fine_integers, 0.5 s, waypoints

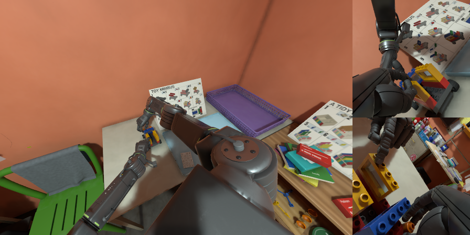R 604 -318 821, 11 4 -99, 6 100 5, 13, tips 7 26 104, 20 50 105, 5 53 105, -9 36 47, -18 35 43. L 483 -245 822, 33 -35 -88, -60 64 -48, 0, tips 28 -66 79, 24 -92 102, 4 -34 54, -8 -32 49, -18 -31 46. Base. Head -50 44. Camera 106 -64 1428, 47 -55 -69, -76 -65 0
60362,-31760,82124,946,30288,660,1282,747,2632,10354,1990,5017,10537,464,5331,10507,-896,3589,4688,-1825,3495,4309,48264,-24531,82163,-10664,26764,-6798,0,2784,-6583,7914,2430,-9242,10160,435,-3412,5351,-845,-3184,4927,-1833,-3144,4613,0,0,0,-8681,7606

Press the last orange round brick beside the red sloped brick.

60260,-31778,83953,954,30323,696,1889,1184,2315,10436,1993,5431,10539,464,5371,10511,-846,3439,4888,-1825,3445,4509,48380,-24455,81890,-10751,26789,-6637,0,2775,-6620,7964,2240,-8696,10424,434,-3414,5344,-834,-3149,4940,-1806,-3149,4602,-7,-1,-5,-8675,7607
